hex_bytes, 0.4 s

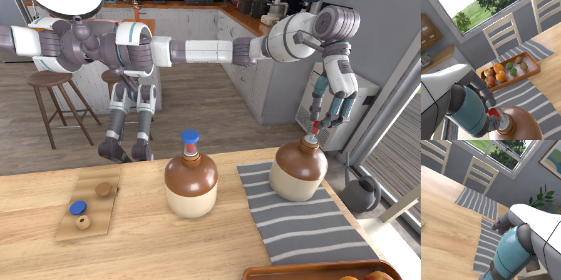R -701 190 446, 0 100 0, -5 0 -100, 119, tips 21 -14 152, 30 130 154, 6 130 155. L 324 313 477, -7 100 -5, -21 4 98, 18, tips 22 -37 153, 30 -78 154, 6 -72 153. Base. Camera 604, 2 64 77, 100 -4 0

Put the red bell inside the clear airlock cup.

8008008008008008000008008008008008008008008008008B87FD6E98008008008747F18AB8018027308008026F47FB800800800
